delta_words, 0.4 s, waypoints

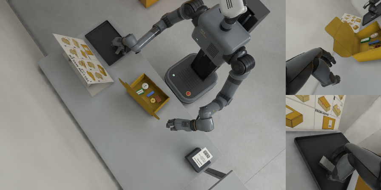R -185 1488 705, -1 100 0, -90 -1 44, 44, tips 17 16 123, 26 77 125, 6 77 124, -13 40 66. L 188 1317 108, -34 93 -13, 94 32 -14, 40, tips 17 -19 123, 26 -75 125, 6 -75 125, -13 -40 67. Base. Camera 1511, 0 97 22, 100 0 0

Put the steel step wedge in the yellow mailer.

R left 9 near 18t500499500i500500500m500500500r500500499 L open 1t500501500i500500500m500500499r500500500
